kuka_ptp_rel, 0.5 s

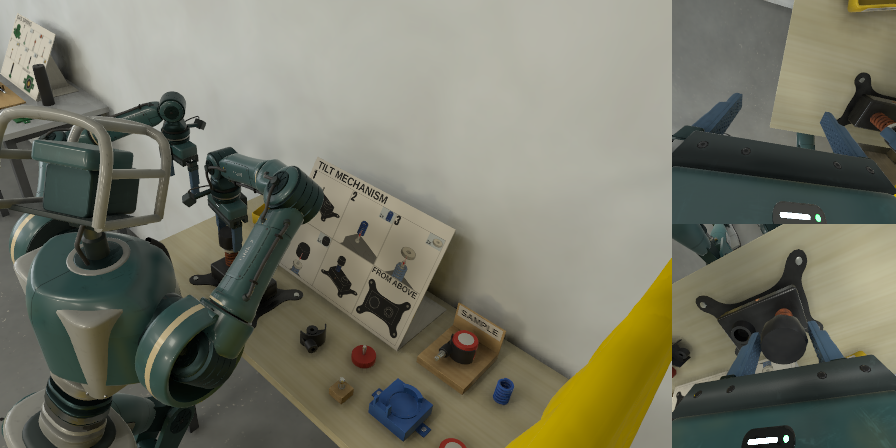R joints 127 -2 -111 89 -51 73 91, 378 82 126, 0 0 -100, 23 97 0, 64. L joints 104 63 -82 101 101 -109 35, 430 325 165, 0 0 -100, -10 -100 0, 110. Torso joints 254. Base. Camera -284 -748 926, 64 50 -58, 64 -77 5

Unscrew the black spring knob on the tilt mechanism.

R: PTP_REL {A1 9.03, A2 -4.41, A3 -9.75, A4 0.20, A5 12.86, A6 -7.02, A7 50.05}
L: PTP_REL {A1 -0.06, A2 -0.01, A3 -0.03, A4 0.04, A5 -0.04, A6 0.07, A7 0.03}
